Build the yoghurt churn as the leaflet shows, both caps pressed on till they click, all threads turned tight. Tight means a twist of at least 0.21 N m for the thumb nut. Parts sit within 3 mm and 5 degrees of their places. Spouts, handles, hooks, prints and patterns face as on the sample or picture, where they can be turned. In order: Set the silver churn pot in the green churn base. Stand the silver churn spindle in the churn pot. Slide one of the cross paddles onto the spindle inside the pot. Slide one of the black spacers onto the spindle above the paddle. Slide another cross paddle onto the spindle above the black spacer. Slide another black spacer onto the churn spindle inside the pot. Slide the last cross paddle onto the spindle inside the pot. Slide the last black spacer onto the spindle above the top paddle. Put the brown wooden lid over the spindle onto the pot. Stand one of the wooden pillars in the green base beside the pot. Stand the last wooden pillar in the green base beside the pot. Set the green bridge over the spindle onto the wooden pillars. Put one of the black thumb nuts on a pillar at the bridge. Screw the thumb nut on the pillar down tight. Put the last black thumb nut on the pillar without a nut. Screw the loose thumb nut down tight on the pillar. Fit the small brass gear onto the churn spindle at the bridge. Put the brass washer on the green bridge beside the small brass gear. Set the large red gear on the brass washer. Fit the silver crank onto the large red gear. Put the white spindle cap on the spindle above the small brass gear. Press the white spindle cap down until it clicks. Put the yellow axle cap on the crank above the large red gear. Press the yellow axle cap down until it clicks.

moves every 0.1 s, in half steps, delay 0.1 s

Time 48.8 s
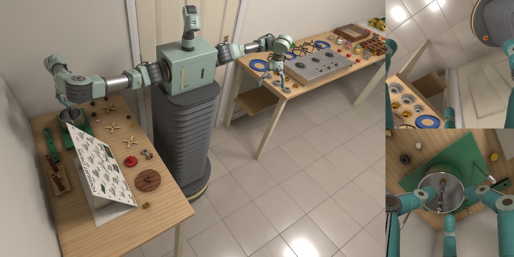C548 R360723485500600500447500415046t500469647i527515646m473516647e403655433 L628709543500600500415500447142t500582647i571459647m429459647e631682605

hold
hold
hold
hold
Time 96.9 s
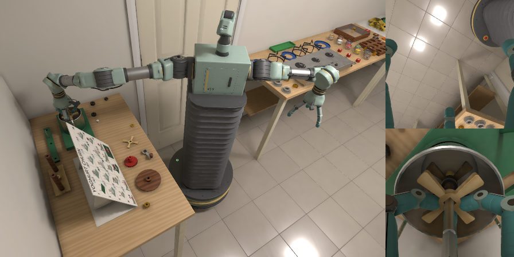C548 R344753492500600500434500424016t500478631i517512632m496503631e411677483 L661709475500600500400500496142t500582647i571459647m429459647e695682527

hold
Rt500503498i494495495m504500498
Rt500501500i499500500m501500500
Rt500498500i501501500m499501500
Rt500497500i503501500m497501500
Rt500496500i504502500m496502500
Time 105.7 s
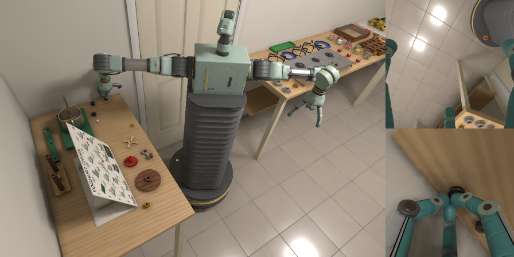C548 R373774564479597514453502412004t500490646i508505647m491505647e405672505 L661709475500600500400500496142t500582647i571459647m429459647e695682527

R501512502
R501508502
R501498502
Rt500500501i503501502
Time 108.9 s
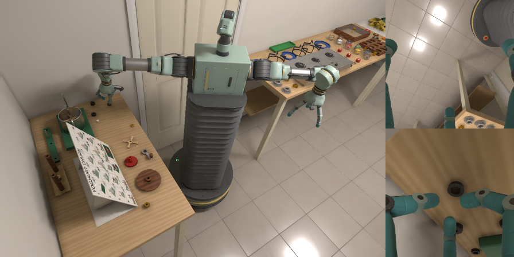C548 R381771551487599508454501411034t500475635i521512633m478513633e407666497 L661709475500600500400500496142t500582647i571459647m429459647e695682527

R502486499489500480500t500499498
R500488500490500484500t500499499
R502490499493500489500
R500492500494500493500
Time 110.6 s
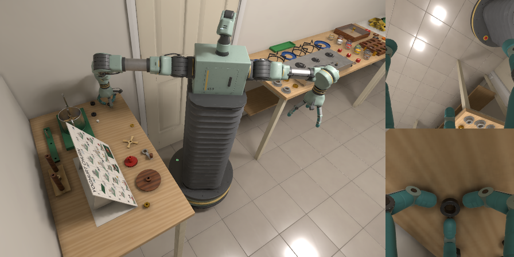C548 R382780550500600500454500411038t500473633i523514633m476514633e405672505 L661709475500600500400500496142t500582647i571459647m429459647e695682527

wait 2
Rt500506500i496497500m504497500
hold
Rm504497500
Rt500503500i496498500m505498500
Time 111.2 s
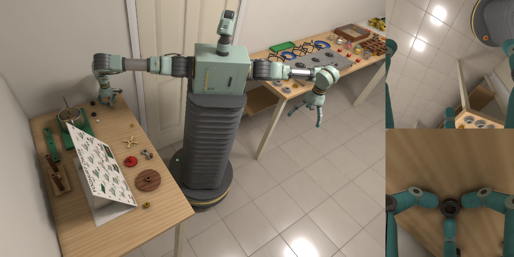C548 R382780550500600500454500411032t500477633i521512633m479512633e405672505 L661709475500600500400500496142t500582647i571459647m429459647e695682527

Rt500502500i496498500m505498500
Rt500503500i496498500
Rt500503500i496498500m504497500
Rt500500499i499499499m501499499
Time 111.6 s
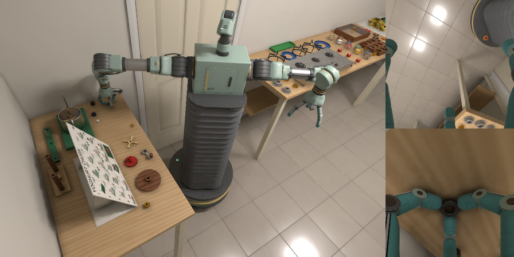C548 R382780550500600500454500411024t500480633i517510633m483510633e405672505 L661709475500600500400500496142t500582647i571459647m429459647e695682527

Rt500501498i496498497m504498497
Rt500503497i493496495m507496495
Rt500504497
Rt500504498
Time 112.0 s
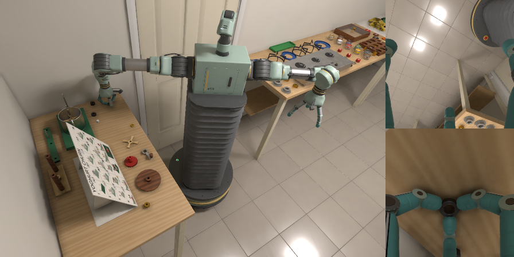C548 R382781549500600500454500411022t500480632i516509632m484509632e405672505 L661709475500600500400500496142t500582647i571459647m429459647e695682527

hold
hold
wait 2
R501492502
R501484502
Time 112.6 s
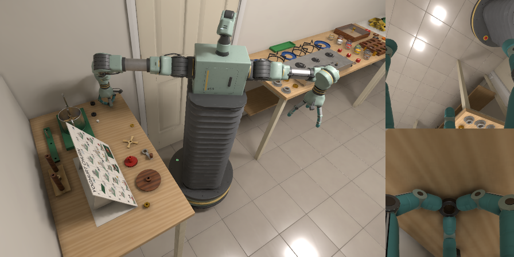C548 R382781549500600500454500411021t500480632i516509632m484509632e405672505 L661709475500600500400500496142t500582647i571459647m429459647e695682527

R501470502
R500456500
R494434493
R489416480
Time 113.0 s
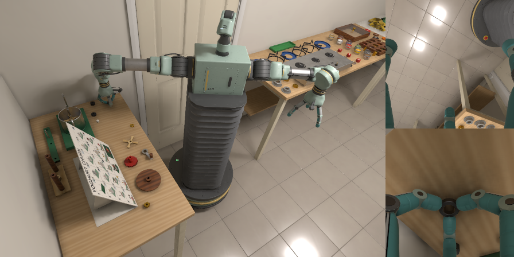C548 R382777549500600500454500411021t500480632i516509632m484509632e405671503 L661709475500600500400500496142t500582647i571459647m429459647e695682527

R473406460
R462406442
R452410426499498498500
R447410417
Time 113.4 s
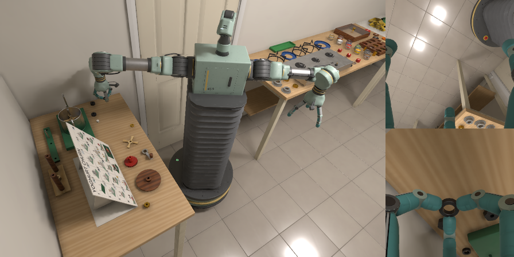C548 R378763544499600500454499411021t500480632i516509632m484509632e408664495 L661709475500600500400500496142t500582647i571459647m429459647e695682527

R444410413e529460445
R444408413e530462449
R444408413500500500500e528468456
R444410413e525476460
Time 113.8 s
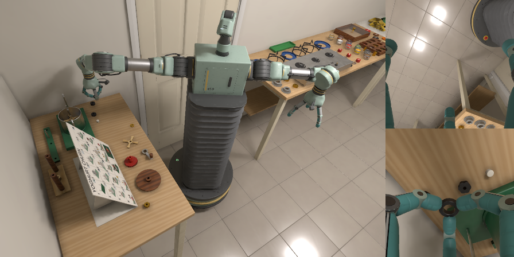C548 R369749530500600500455500411021t500480632i516509632m484509632e413658486 L661709475500600500400500496142t500582647i571459647m429459647e695682527

R444410413500498500500e521478470
R444410413
R444410413
R444416413
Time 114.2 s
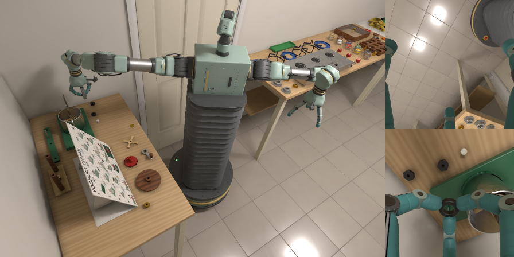C548 R360734515500600500455500411021t500480632i516509632m484509632e416654480 L661709475500600500400500496142t500582647i571459647m429459647e695682527

R444432413
R444454413
R451484422i495496497
R458508435498498501500
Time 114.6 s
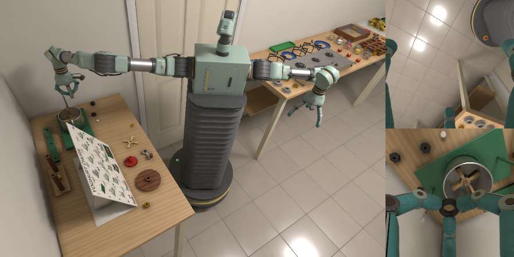C548 R351723501500600500455501410021t500480632i516509632m484509632e417654480 L661709475500600500400500496142t500582647i571459647m429459647e695682527

R472526458
R483530475
R491522490
hold
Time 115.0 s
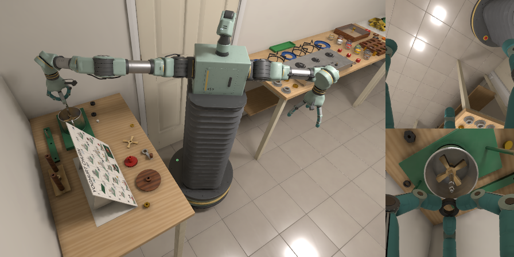C548 R345726492501600500456500410021t500480632i516508632m485508632e414660482 L661709475500600500400500496142t500582647i571459647m429459647e695682527

R501502502
hold
hold
hold
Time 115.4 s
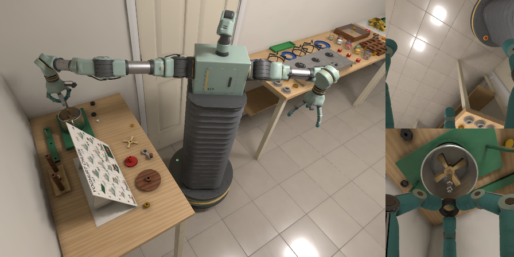C548 R344727491500600500456500410021t500480632i516508632m485508632e413662482 L661709475500600500400500496142t500582647i571459647m429459647e695682527

hold
hold
R503496503
hold
hold
R502496501
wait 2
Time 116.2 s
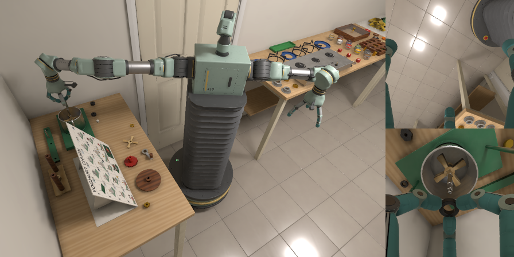C548 R345727491500600500456500410021t500480632i516508632m485508632e414661482 L661709475500600500400500496142t500582647i571459647m429459647e695682527

R509510502
R517522502
R517526502
R511522501
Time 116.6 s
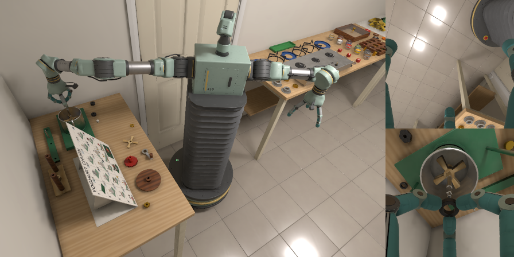C548 R346730491500600500456500410021t500480632i516508632m485508632e414662481 L661709475500600500400500496142t500582647i571459647m429459647e695682527

R504522501
R501528504m505497498
R501542504
R501556504
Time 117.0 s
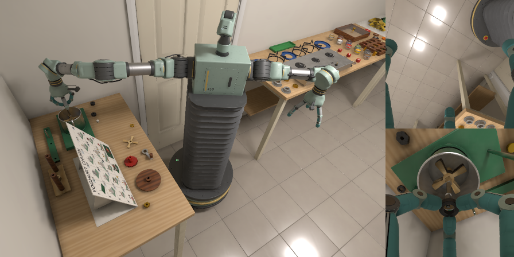C548 R347734491500600500456500410021t500480632i516508632m485508632e415663479 L661709475500600500400500496142t500582647i571459647m429459647e695682527

R502566501
R501568502e495534503
R501560502e493530506
R501548502
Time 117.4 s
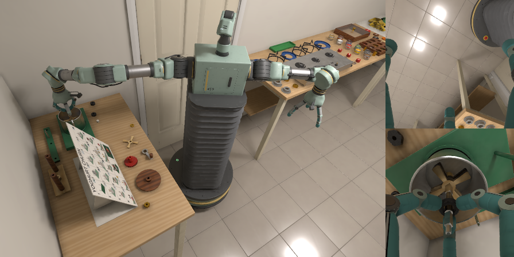C548 R347745491500600500456500410021t500480632i516508632m485508632e414669479 L661709475500600500400500496142t500582647i571459647m429459647e695682527

R502530501
hold
hold
hold
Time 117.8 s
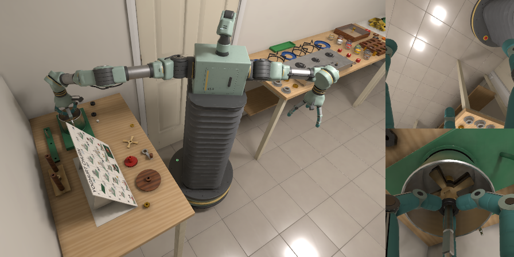C548 R347751491500600500456500410021t500480632i516508632m485508632e413672480 L661709475500600500400500496142t500582647i571459647m429459647e695682527

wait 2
R501498504m505496496
R501502504
R501506504
R501510502
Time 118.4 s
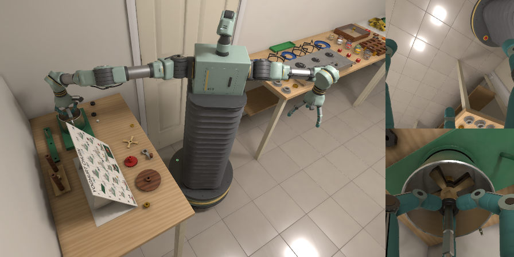C548 R347751491500600500456500410021t500480632i516508632m484508632e413672480 L661709475500600500400500496142t500582647i571459647m429459647e695682527

R501512502
R501510502
hold
hold
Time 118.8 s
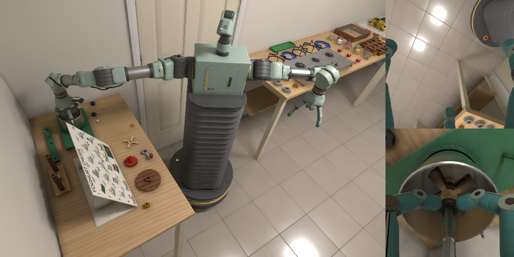C548 R347753491500600500456500410021t500480632i516508632m485508632e413673480 L661709475500600500400500496142t500582647i571459647m429459647e695682527

hold
Ri495497497m504498497
R502498501502500501500t500501499i498499499m502499499
Rt500499500i501500500m499500500
R502494501t500498500i502501500m498501500
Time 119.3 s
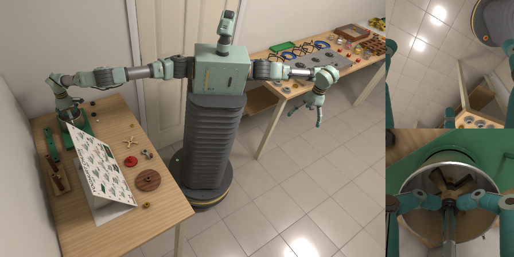C548 R347753491500600500456500410022t500480632i517508632m484508632e413674480 L661709475500600500400500496142t500582647i571459647m429459647e695682527

R501474502t500497500i503502500m497501500
R501448502t500496500i504502500m497502500
R501410502t500490501i510506501m490506501
R502382501t500488506i513509508m486509508
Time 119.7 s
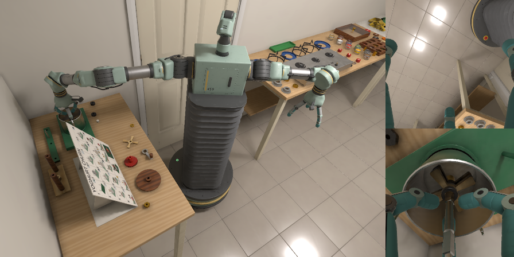C548 R346749491500600501456501410029t500476632i520510632m481510632e413672479 L661709475500600500400500496142t500582647i571459647m429459647e695682527

R504364501500496500500t500488507
R509366502500492500500i507505506
R524388496500488500500m497503502e523426486
R544420493499486498500
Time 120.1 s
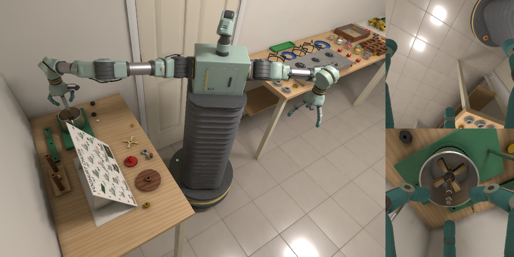C548 R347729491499600501459501409058t500463639i532518640m468518640e415662478 L661709475500600500400500496142t500582647i571459647m429459647e695682527

R570460484499482498500t500499501m499501500
R593494478500480500500t500500499
R608526472500480500500t500500499
R616548470500480500500t500500499
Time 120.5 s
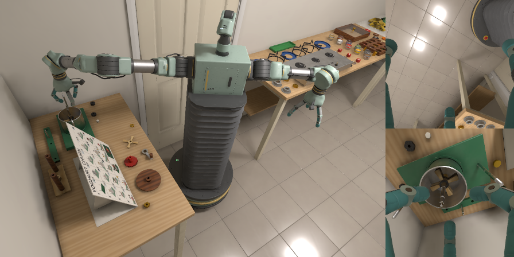C548 R358722488500600500468500405059t500462639i532519640m467519640e423651471 L661709475500600500400500496142t500582647i571459647m429459647e695682527

R617562471499478498500t500500501
R617570473499478498500e570490434
R618572475501478498500t500500501e569494439
R617574473502478499500e568498443
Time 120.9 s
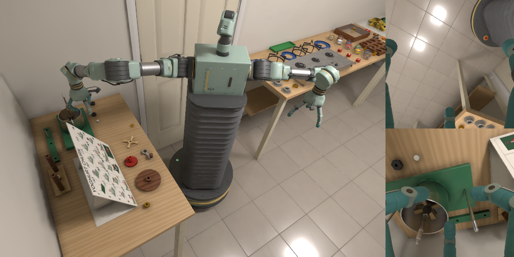C548 R377732483499600500479500402059t500462640i532519640m467519640e435648458 L661709475500600500400500496142t500582647i571459647m429459647e695682527

R617572473502478499500
R617572471500478500500
R617572471499476498500
R617572471499476498500
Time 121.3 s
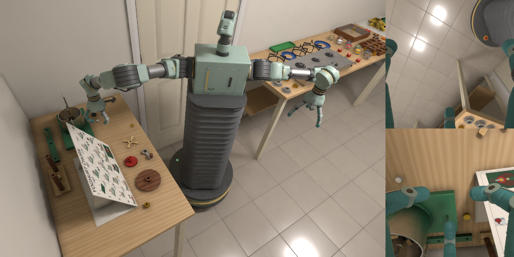C548 R396745478499600500492500400060t500462640i532519640m467519640e445647449 L661709475500600500400500496142t500582647i571459647m429459647e695682527

R614572470499478498500
R612572469500478500500e563528455
R604566471500480500500e560532460
R597560477500482500500e558534462
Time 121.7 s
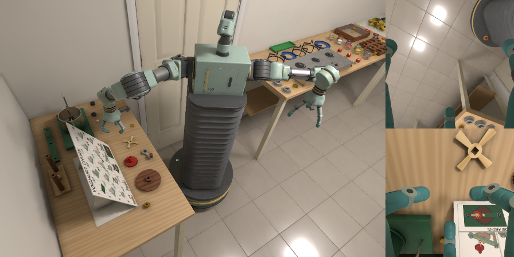C548 R414757473499600500505500400060t500462640i532519640m467519640e455651442 L661709475500600500400500496142t500582647i571459647m429459647e695682527

R581550485500486500500e550536468
R564540491499490498500
R538524496
R518512499
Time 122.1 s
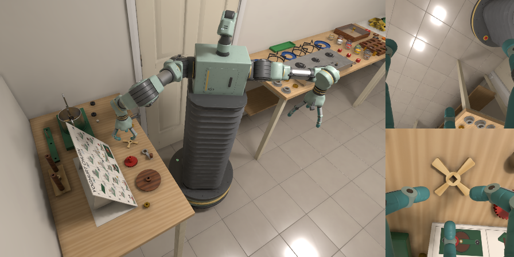C548 R428765470499600500513500401060t500462640i532519640m467519640e464656436 L662709475500600500400500496142t500582647i571459647m429459647e695682528

hold
R501500502500500500500
hold
hold
hold
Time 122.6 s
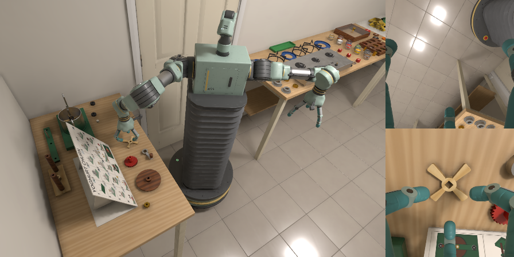C548 R429766469500600500513500401060t500462640i532519640m467519640e465658435 L661709475500600500400500496142t500582647i571459647m429459647e695682528

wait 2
R496500501
hold
R496500501
hold
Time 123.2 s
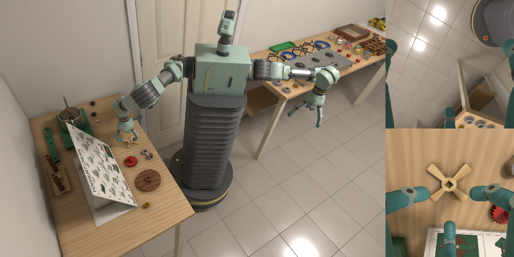C548 R429766469500600500513500401060t500462640i532519640m467519640e465658435 L661709475500600500400500496142t500582647i571459647m429459647e695682528

hold
R496514501t500504496i496498494m504497494
R494532502t500505494
R494552502i496498494m504498494
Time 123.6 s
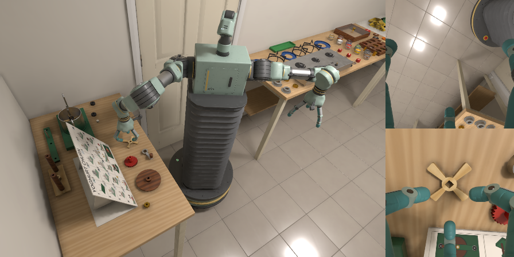C548 R429767469500600500513500401055t500464638i530517637m469518637e465658435 L661709475500600500400500496142t500582647i571459647m429459647e695682528

R496560501i496498497m504498497
R498556501i496498499m504498499e491554496
R499546502t500501498i496498499m504498499
R499532502t500502499i495497500m505497500
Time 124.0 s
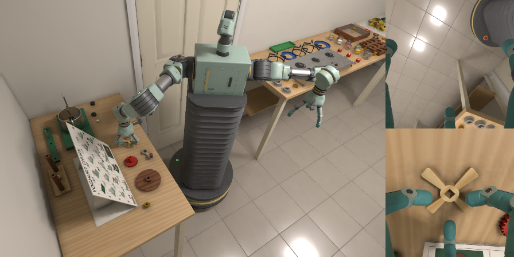C548 R428777469500600500513501401046t500467634i526515633m474515633e464668434 L661709475500600500400500496142t500582647i571459647m429459647e695682528

R499522504t500503499i495497500m505497500
Rt500504500
Ri495497500m505497500
Ri496497500m505497500
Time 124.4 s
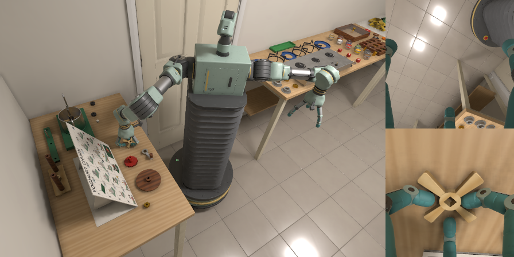C548 R428780469500600500513500401036t500471633i521512633m479512633e463672434 L661709475500600500400500496142t500582647i571459647m429459647e695682528

Rt500506500i496497500
Ri496497500m505497500
Rt500505500i496498500m504497500
Rt500499500i500499500m504497500
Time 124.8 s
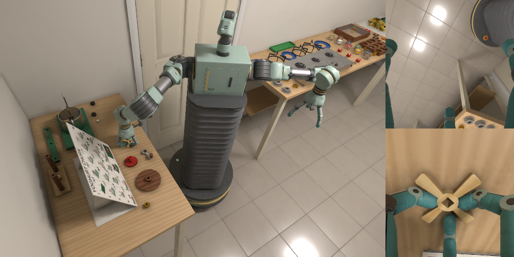C548 R428780469500600500513500401026t500475633i517510633m484509633e463672434 L661709475500600500400500496142t500582647i571459647m429459647e695682528

Rm505497500
Ri500500499m505498500
Rm505498500
Rm505498500
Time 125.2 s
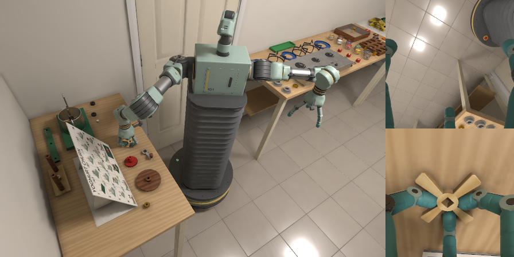C548 R428780469500600500513500401023t500474633i517510633m489506633e463672434 L661709475500600500400500496142t500582647i571459647m429459647e695682528

Rm504497500
Rm504497500
Rt500503500i499499500m501500500
Rt500507498i495496497m503498497
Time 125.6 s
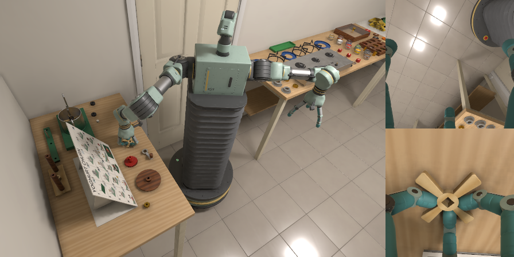C548 R428780469500600500513500401020t500474633i517511633m494503633e463672434 L661709475500600500400500496142t500582647i571459647m429459647e695682528

Rt500509496i491494494m507496493
Rt500510495i489493492m509495491
Rt500508496i491493494m507496494
Rm506497495
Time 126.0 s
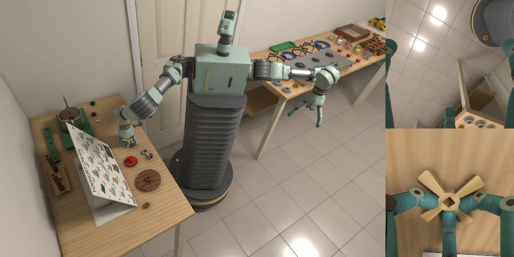C548 R428780469500600500513500401016t500477632i516511632m495502630e463672434 L661709475500600500400500496142t500582647i571459647m429459647e695682528

hold
Ri491492494
hold
R501496502m507498495
R498478501i491492493
R496456501500496500500t500508496
R488430503500490500500i491491493
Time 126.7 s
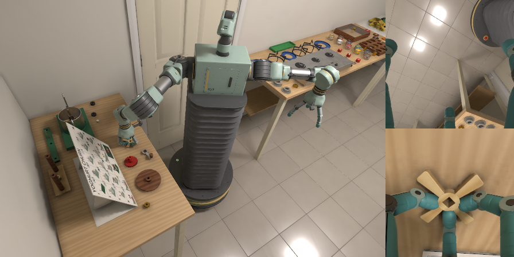C548 R428779469500600500513500401016t500477632i516511632m495502630e463672434 L661709475500600500400500496142t500582647i571459647m429459647e695682528

R475414507500486500500e489418520
R449412511500482500500e474416527
R425418515499480498500
R405424523500478500500
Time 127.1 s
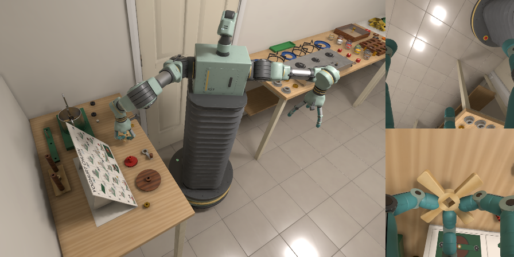C548 R424766470499600500521500402015t500478632i516511632m495502630e461659436 L662709475500600500400500496142t500582647i571459647m429459647e695682528

R396428527500476500500m507499496
R392426528500476500500
R390426529500476500500
R389424527500476500500i490491492
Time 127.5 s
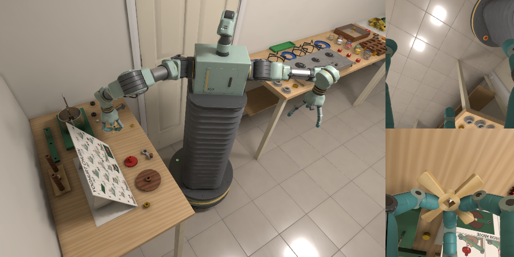C548 R407754474500600500534500406015t500478632i516511632m495503631e452651443 L661709475500600500400500496142t500582647i571459647m429459647e695682528

R387424528500476500500
R389426527500476500500e444472556
R389426527500476500500
R389426527500476500500
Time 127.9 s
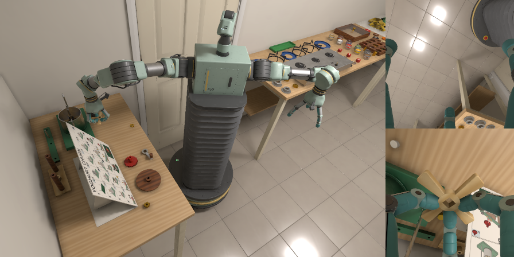C548 R389742478500600500546500411015t500478632i516511632m495503631e443646452 L661709475500600500400500496142t500582647i571459647m429459647e695682528

R387426528501476502500t500505497i494493495m504501499
R387426528501478502500
R387428528499478502500
R389434527498478501500i493493495
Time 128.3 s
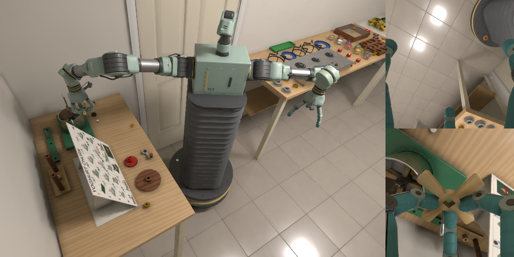C548 R370731482500600501558500418015t500478632i516511632m495503631e433643462 L661709475500600500400500496142t500582647i571459647m429459647e695682527

R393446526498478501500
R401466524500480500500i492493494
R412486521501482502500t500506496i491492493m505499497
R434506515501486502500t500505497i492493495m504500499
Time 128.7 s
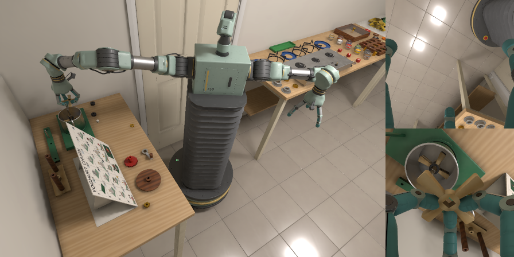C548 R353723486501600500567500426015t500478632i516511632m495504631e422647475 L661709475500600500400500496142t500582647i571459647m429459647e695682527

R456516512499490502500t500506497i491493494m505499498
R477514506t500505497i493494495m504500499
hold
hold
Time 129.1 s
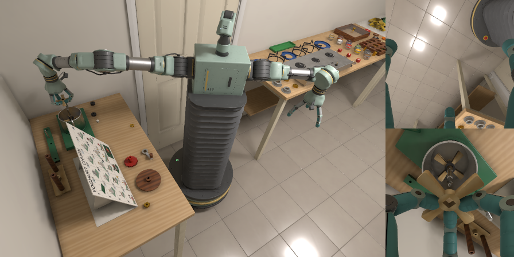C548 R345725487500600500571500430015t500478632i516511632m495504632e415654483 L661709475500600500400500496142t500582647i571459647m429459647e695682527

hold
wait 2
R502496501
hold
R505496503
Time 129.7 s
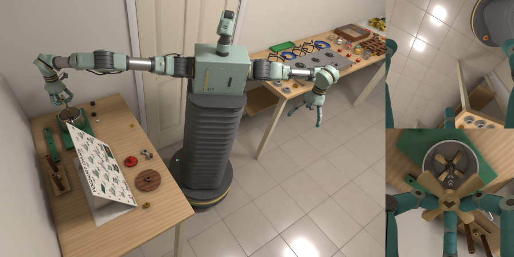C548 R345725487500600500571500430015t500478632i516511632m495504632e415655483 L661709475500600500400500496142t500582647i571459647m429459647e695682527

hold
R503496503
hold
hold
R503512503500496500500
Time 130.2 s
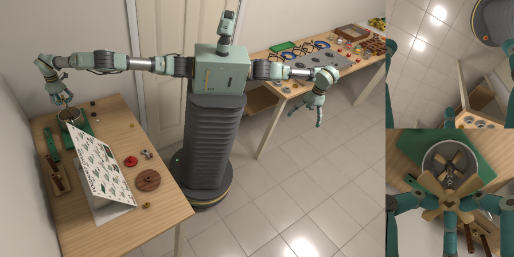C548 R346725487500600500571500430015t500478632i516511632m495504632e415654483 L661709475500600500400500496142t500582647i571459647m429459647e695682527

R503524505500492500500
R506532507500488500500
R504530507500486500500
R503522505
